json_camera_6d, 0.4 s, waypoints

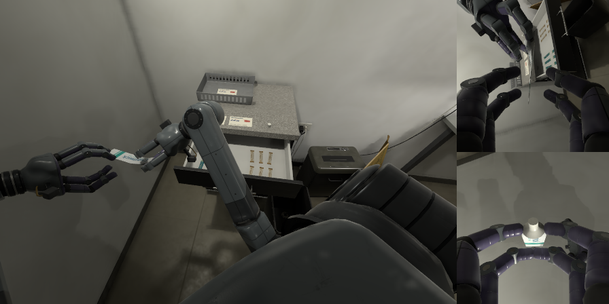R -273 21 612, -82 46 33, -14 40 -91, 28, tips 22 -22 157, 22 25 156, -22 7 156, -22 -6 155. L -371 35 574, 67 -19 72, -20 88 42, 41, tips 22 30 176, 22 -30 176, -22 -30 176, -22 30 176. Camera 812, 0 -66 -75
{"right": {"position": [-0.273, 0.021, 0.612], "rotation": [0.554, 0.791, 0.261, -0.143, 0.399, -0.906], "gripper": 0.028, "thumb": [0.022, -0.022, 0.157], "index": [0.022, 0.025, 0.156], "middle": [-0.022, 0.007, 0.156], "ring": [-0.022, -0.006, 0.155]}, "left": {"position": [-0.371, 0.035, 0.574], "rotation": [0.714, 0.427, -0.554, -0.201, 0.884, 0.423], "gripper": 0.041, "thumb": [0.022, 0.030, 0.176], "index": [0.022, -0.030, 0.176], "middle": [-0.022, -0.030, 0.176], "ring": [-0.022, 0.030, 0.176]}}

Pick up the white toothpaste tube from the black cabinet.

{"right": {"position": [-0.273, 0.021, 0.612], "rotation": [0.553, 0.791, 0.261, -0.143, 0.398, -0.906], "gripper": 0.013, "thumb": [0.022, -0.006, 0.148], "index": [0.021, 0.002, 0.144], "middle": [-0.022, -0.013, 0.142], "ring": [-0.022, 0.014, 0.142]}, "left": {"position": [-0.332, 0.020, 0.611], "rotation": [0.705, 0.471, -0.531, -0.257, 0.867, 0.428], "gripper": 0.041, "thumb": [0.022, 0.030, 0.176], "index": [0.022, -0.031, 0.176], "middle": [-0.022, -0.031, 0.176], "ring": [-0.022, 0.030, 0.176]}}
